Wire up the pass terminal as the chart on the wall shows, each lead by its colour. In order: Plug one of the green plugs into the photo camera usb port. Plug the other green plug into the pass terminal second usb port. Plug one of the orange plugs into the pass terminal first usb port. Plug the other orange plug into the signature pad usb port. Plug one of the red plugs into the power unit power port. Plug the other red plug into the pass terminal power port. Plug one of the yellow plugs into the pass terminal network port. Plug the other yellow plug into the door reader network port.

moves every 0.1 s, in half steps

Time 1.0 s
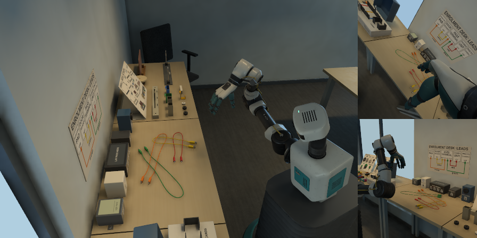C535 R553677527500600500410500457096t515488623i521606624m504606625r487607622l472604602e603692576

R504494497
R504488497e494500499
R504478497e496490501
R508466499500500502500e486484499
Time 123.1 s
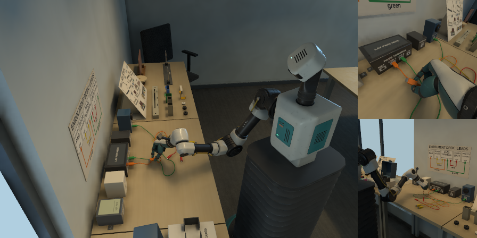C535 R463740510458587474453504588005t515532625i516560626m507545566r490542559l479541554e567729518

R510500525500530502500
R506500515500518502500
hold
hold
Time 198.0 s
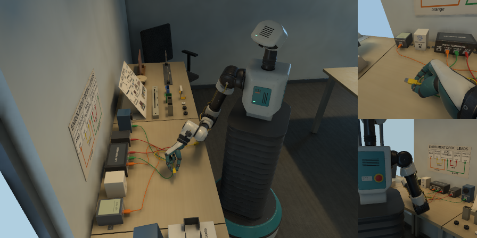C535 R489740487508577437400504493003t516535624i516560625m506545563r490543556l478542551e545732586

R473502507502538501500t501513496i503486495
R471500506501538503500t501511497i502488496
R471500506499538502500t501509497i501490497r500500499
R473500507500538500500t500508497i500492497
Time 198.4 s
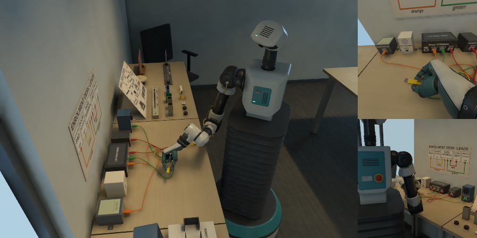C535 R482741489489577437402504521003t516534624i516560625m506545563r490543556l478542551e550735578

R472500504500538500500t500506498i500493498
R472500504500538500500i501493498
R471502506502538501500i501494498
R470502507502538501500t500506499m500500501r500500501
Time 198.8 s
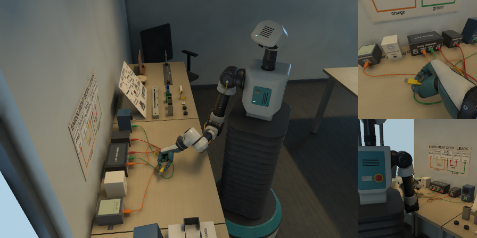C535 R475741490473577443412504547003t516534624i516560625m506545562r490543556l478542551e551735568

R471500506500538500500l500499501
R469500505500538500500
R469500505500538500500
R469502505500538500500
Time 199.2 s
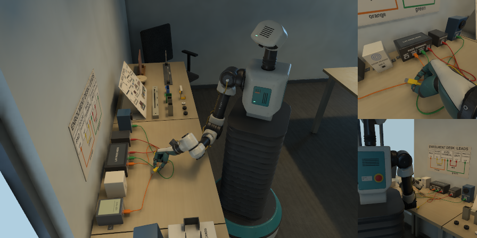C535 R467742492458577452428504570004t516534624i516560625m506545563r490543557l478541551e548734559

R469502505502538501500
R469502505502538501500
R467502504500538500500
R467502504500538500500
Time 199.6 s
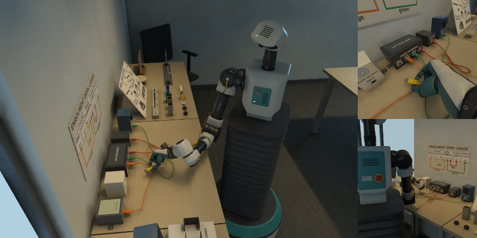C535 R459744493447578466451504587004t516534624i516560625m506545563r490543557l478541551e542730549

R467502504500536500500
R466502505500538500500
R466504505500538500500
R466504503500538500500
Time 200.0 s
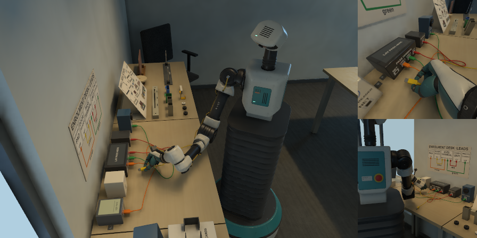C535 R451745495439578482476504597004t516534624i516560625m506545563r490543557l478541551e536724539

R466506503500536500500
R467506504500526500500
R472508504500514500500
R485504502t501506498
